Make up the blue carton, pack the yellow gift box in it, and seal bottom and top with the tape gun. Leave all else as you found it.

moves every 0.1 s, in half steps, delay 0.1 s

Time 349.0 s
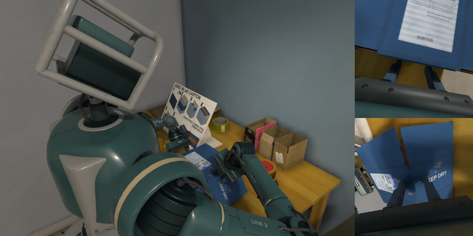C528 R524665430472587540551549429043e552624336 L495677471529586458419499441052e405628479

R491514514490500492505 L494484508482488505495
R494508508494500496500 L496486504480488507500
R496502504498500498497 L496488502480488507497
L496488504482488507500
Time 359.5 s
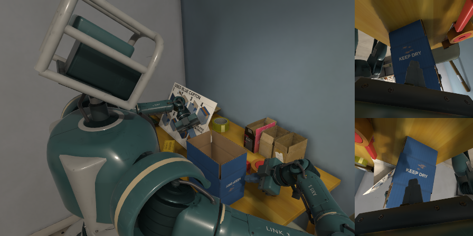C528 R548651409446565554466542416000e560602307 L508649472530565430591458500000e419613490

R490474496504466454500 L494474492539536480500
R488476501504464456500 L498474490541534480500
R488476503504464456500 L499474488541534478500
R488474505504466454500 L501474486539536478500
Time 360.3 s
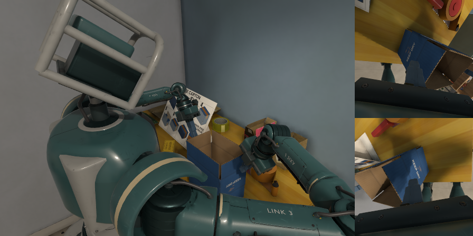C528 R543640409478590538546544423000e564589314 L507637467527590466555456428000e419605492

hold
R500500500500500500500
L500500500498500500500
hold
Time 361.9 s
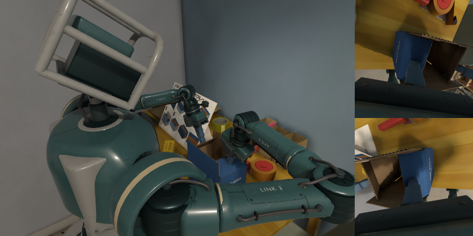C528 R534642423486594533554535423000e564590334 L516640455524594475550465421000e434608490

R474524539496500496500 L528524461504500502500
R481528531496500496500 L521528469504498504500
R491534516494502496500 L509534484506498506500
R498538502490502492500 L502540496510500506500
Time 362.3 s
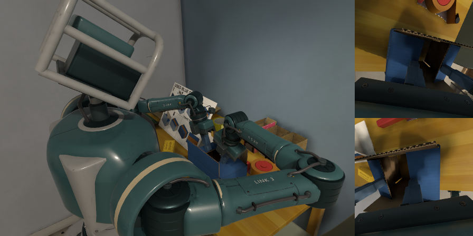C528 R530648429489595529555530422000e561591343 L520646449522595478552470420000e441611488

R502538496488502491500 L494542502512500507500
R505538488488502491500 L490538508514498509500
R509534484488500493500 L489534515514498509500
R513530479486500493500 L485530519512500509500
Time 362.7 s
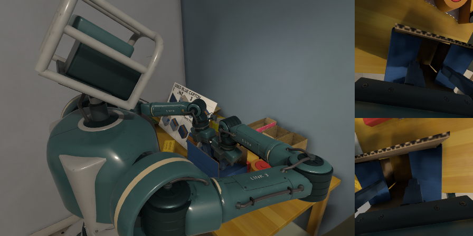C528 R530655428495598521555521419000e560592347 L519653450517598487553480418000e442612487

R513526477486502491500 L483526521512500509500
R513520477488502491500 L481520521512498509500
R513514477488502491500 L481514521512498509500
R513510477488502493500 L485510521512500507500
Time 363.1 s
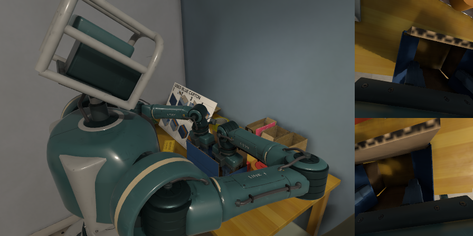C528 R533661423502599510556508417000e560593349 L515659454509600497555493417000e443612487

R511506479490500494500 L487506519510500506500
R507502488494500496500 L490502510506500504500
hold
R502500498 L500500502
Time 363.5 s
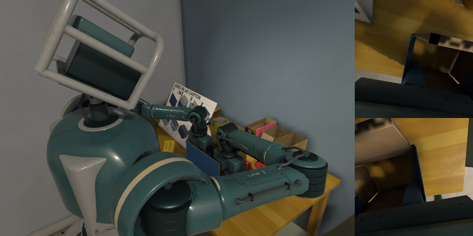C528 R535662420505600504555501417000e560592349 L513660457506600503555500417000e442612487

hold
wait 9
R500498500 L502498500
R493494514508498506500 L511492487492500494500
R483486531517498511500 L523484475483500489500
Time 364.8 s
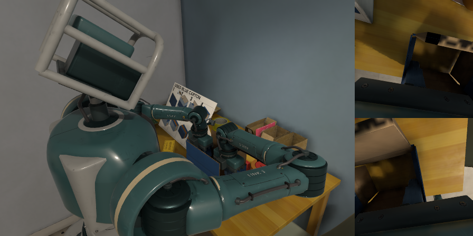C528 R535662420505600505555501417000e560592349 L514660456506600503555499417000e443612487

R480474535521498513500 L527474469479502487500
R481464533521498513500e504492492 L525466471479502487500
R487458527521498513500 L519458477479502487500
R491452518521498513500 L513452485481502487500
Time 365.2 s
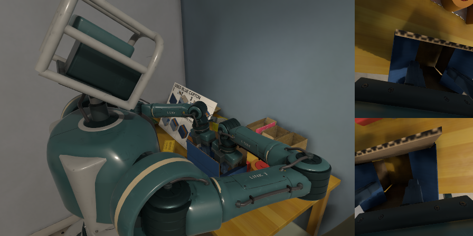C528 R531656428495598520556519419000e560592347 L519654450516598488553481418000e443612487

R496448506517498511500 L506448496483500489500
R502444496512498507500 L498444504488500491500
R504434494 L496434506494500494500
R502424498502500502500 L500424502
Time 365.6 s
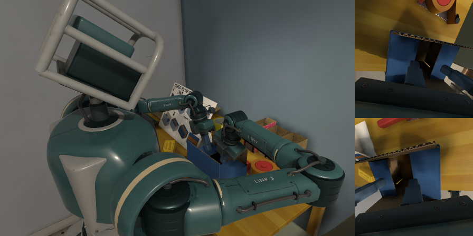C528 R531644428488595530555532423000e562590341 L520642450523595477551468420000e439610489

R500420500 L502420500
R498426498 L502426500
R498454500 L500454500
hold
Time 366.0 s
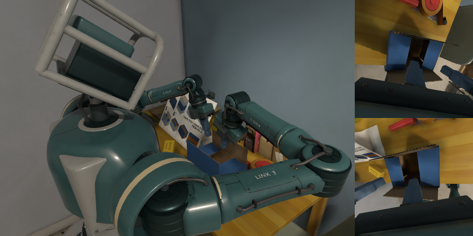C528 R531627428488594531555532423000e562582340 L520625450524594477551468420000e443603490

L500500500
hold
hold
hold
R500496500 L493502512501522488514
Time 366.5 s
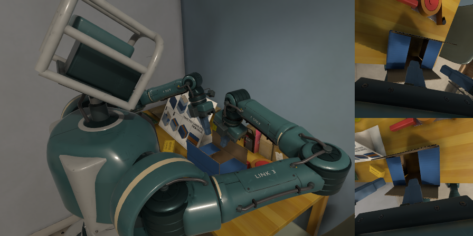C528 R531627428488594531555532423000e562581341 L520625450523594477551468420000e443602490

R500492502500496500514 L485502525505544476500
R503494512498476494508 L479500529507550472500
R505498520495454488510 L479500527507550470511
R505502522493444488500 L481502529507550470500
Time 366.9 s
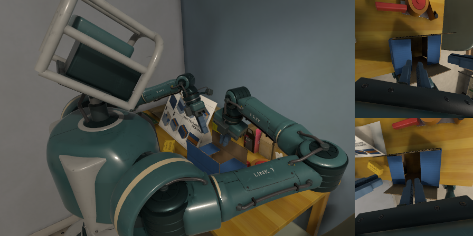C528 R531626430487595528565530430006e562581342 L516625454531591472518465408018e435604492

R505502524495442486509 L481502529509550472507
R507502524495442486500 L479500527509550472500
R507502522495444486505 L479500525507550470508
R507502524495444486500 L479500527507550470500
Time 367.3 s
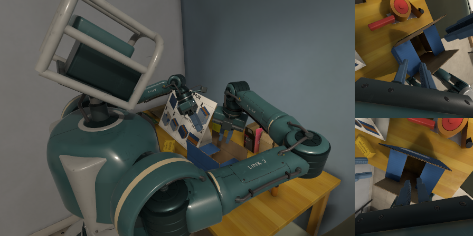C528 R533626435486597517591520464020e559580352 L512625460538585463475471407033e423605492

R507502524495442486505 L477500527507550472507
R509502524493442486500 L477502527509550472500
R509502524493442486505 L477502527509550472507
R509502524495444486500 L477502525507550472500
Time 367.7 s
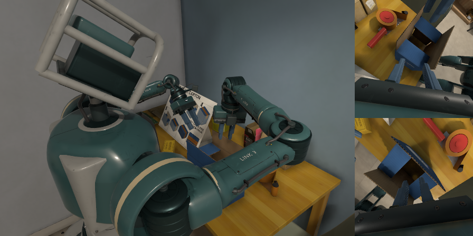C528 R535627441491599506599509511031e553578364 L506625467540578451433488427050e413606492

R509502524495444486505 L479502523507546474500
R509502526495442486500 L487500515505528482500
R509502524495446488500
R507500514498468492500
